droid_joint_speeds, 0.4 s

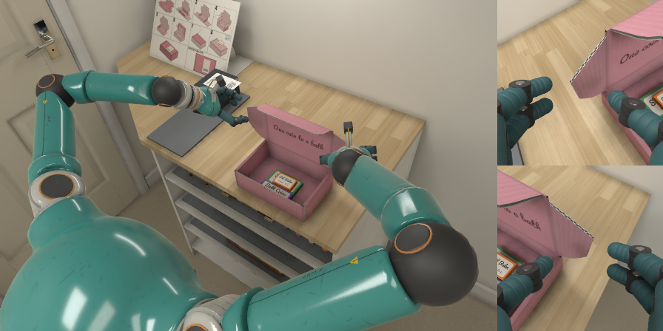R joints 164 76 -141 119 -116 23 -33, 600 -163 198, 68 35 -65, 55 -83 13, 52, tips 0 -35 146, 12 34 146, -12 34 146. L joints 105 84 -64 125 -119 58 -49, 591 170 200, 73 -27 -63, -50 -84 -22, 53, tips 0 36 145, 12 -34 147, -12 -34 147. Torso joints 383. Base. Camera -26 -443 913, 48 47 -74, 62 -78 -10

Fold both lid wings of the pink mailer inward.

[-0.09, 0.05, 0.14, 0.07, -0.25, 0.18, 0.10, 0.59, 0.000, 0.000, 0.000, 0.000, 0.000, 0.000, 0.000, 0.000, 0.000, 0.00, 0.03, 0.00, -0.05, 0.03, -0.06, -0.10, 0.58, 0.000, 0.000, 0.000, 0.000, 0.000, 0.000, 0.000, 0.000, 0.000, -0.001, 0.000, 0.000, 0.000]
